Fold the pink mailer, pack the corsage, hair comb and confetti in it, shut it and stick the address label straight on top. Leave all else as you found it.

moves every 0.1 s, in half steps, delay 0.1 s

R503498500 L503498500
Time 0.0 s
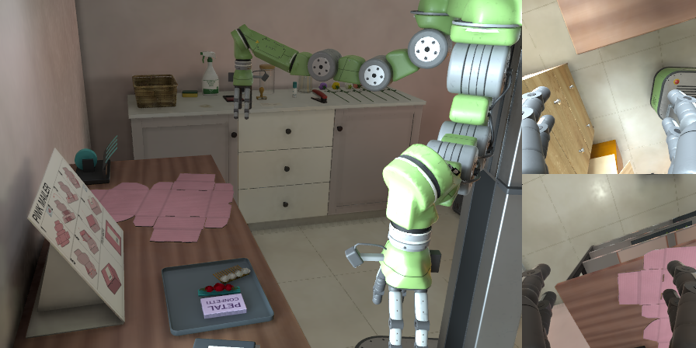C521 R490609688500600500495500400126t518426647i518574647m482574647r482426647e558562655 L560627411500600500505500600126t518574647i518426647m482426647r482574647e598583475

B501498501
B503491504
B507481508
L500496507 B511472512
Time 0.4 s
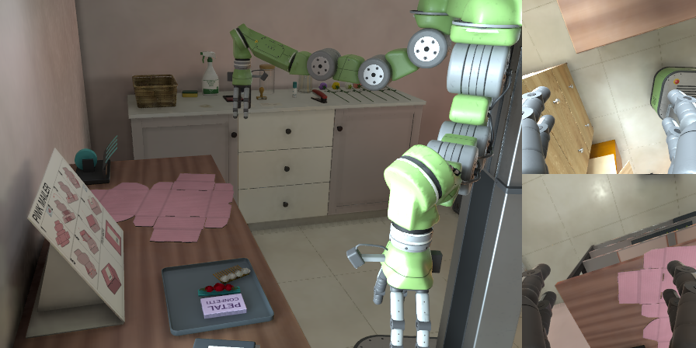C521 R488608688500600501496501400126t518426647i518574647m482574647r482426647e556562657 L561627412500600501504499600126t518574647i518426647m482426647r482574647e597583479

R501506512 B514464516
B517456519
B519449522
B522443525
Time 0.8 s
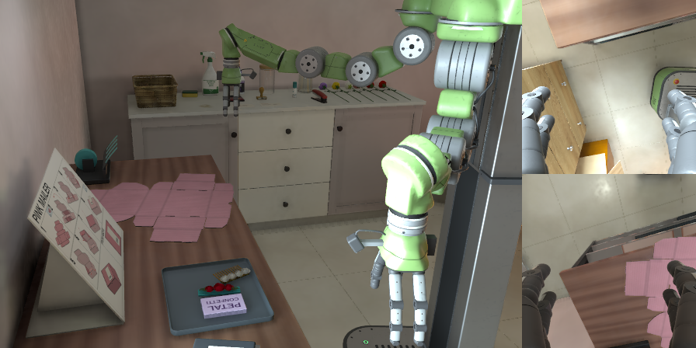C521 R478609697500600500500500400126t518426647i518574647m482574647r482426647e549562667 L563627425500600500500500600126t518574647i518426647m482426647r482574647e597583489

B523440527
B525437528
B526435529
B526434529
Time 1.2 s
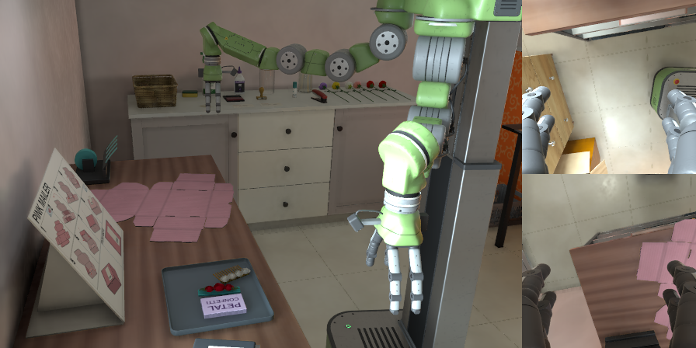C521 R456609711500600500509500400126t518426647i518574647m482574647r482426647e528562689 L566627447500600500491500600126t518574647i518426647m482426647r482574647e593583517

B525435528
B524437527
B523441526
B521446524
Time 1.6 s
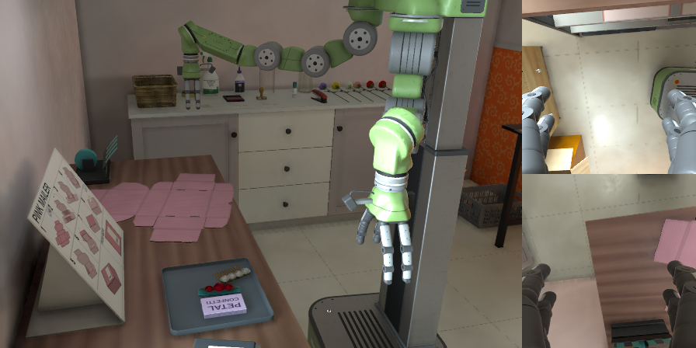C521 R436609723500600500517500402126t518426647i518574647m482574647r482426647e510562706 L566626469500600500483500598126t518574647i518426647m482426647r482574647e589583540

B519452521
B516459518
B513467515
B509475511
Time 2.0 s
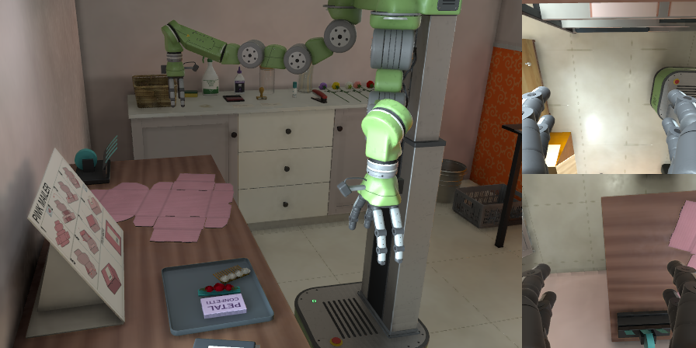C521 R422610729500600500522500403126t518426647i518574647m482574647r482426647e499562714 L566626482500600500478500597126t518574647i518426647m482426647r482574647e585583552

B505484507
hold
hold
hold
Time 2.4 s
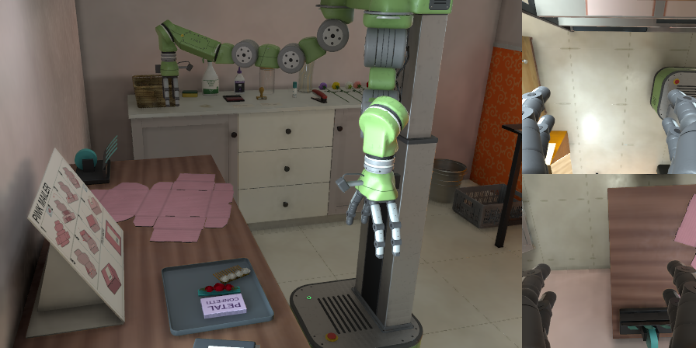C521 R418609731500600500524500403126t518426647i518574647m482574647r482426647e494562719 L566626486500600500476500597126t518574647i518426647m482426647r482574647e583583558

hold
hold
hold
hold
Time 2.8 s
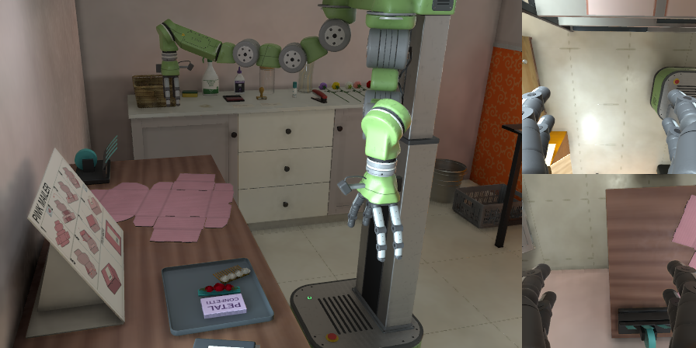C521 R419609730500600500524500403126t518426647i518574647m482574647r482426647e493562718 L566627485500600500476500597126t518574647i518426647m482426647r482574647e583583558

hold
hold
hold
hold
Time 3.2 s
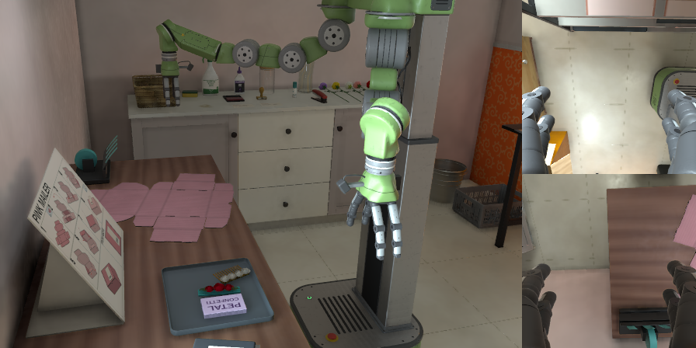C521 R419609730500600500524500403126t518426647i518574647m482574647r482426647e493562719 L566627486500600500476500597126t518574647i518426647m482426647r482574647e583583558

R492510496505490506500t500505500i500495500m500495500r500505500 L472502498493522498500
R480522490509478513500t500511500i500489500m500489500r500511500 L436508494486546495500
R468534484513466518500t500512500i500489500m500489500r500511500 L401512490482570493500
R459540478517458523500t500510499i500489499m500489499r500511499 L379514490477584492500
